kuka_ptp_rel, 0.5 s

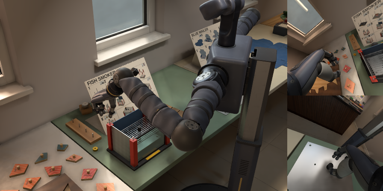R joints 55 111 -113 132 92 -66 -125, 51 -402 61, -9 -10 -99, -76 65 0, 35, tips 15 22 125, 24 72 126, 6 72 125, -10 41 66, -21 40 59. L joints 59 92 -42 123 87 -70 23, 441 380 331, -1 0 -100, -99 17 1, 22, tips 15 -28 124, 24 -66 125, 7 -66 125, -10 -40 66, -22 -39 60. Torso joints 757. Base. Camera -74 1307 1062, 30 -79 -53, -94 -35 -1

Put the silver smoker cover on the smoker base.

R: PTP_REL {A1 -0.78, A2 -4.86, A3 -2.34, A4 -3.77, A5 -0.59, A6 3.78, A7 0.54}
R: GRIP(27.5)
R: SET_thumb({thumb_x 0.4, thumb_y 5.7, thumb_z -1.0})
R: SET_index({index_x 0.0, index_y -4.6, index_z -1.0})
R: SET_middle({middle_x 0.0, middle_y -3.1, middle_z -1.0})
L: PTP_REL {A1 -0.01, A2 0.12, A3 -0.02, A4 0.04, A5 0.07, A6 0.10, A7 -0.03}
